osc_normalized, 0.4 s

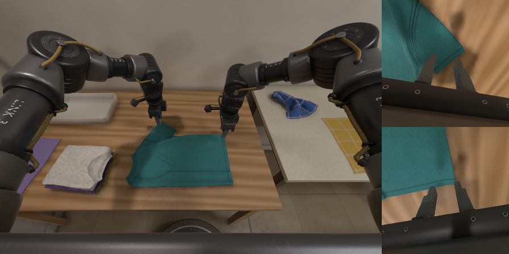R 553 -151 65, 0 0 -100, 100 0 0, 34. L 617 153 72, 0 0 -100, 100 0 0, 34. Base. Head 0 52. Camera 125 0 647, 61 0 -79, 0 -100 0

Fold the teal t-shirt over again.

[0.056, -0.001, -0.130, 0.000, 0.000, 0.000, 0.39, 0.083, -0.002, -0.161, -0.002, 0.007, 0.000, 0.38, 0.000, 0.000, 0.000, 0.000, 0.000]
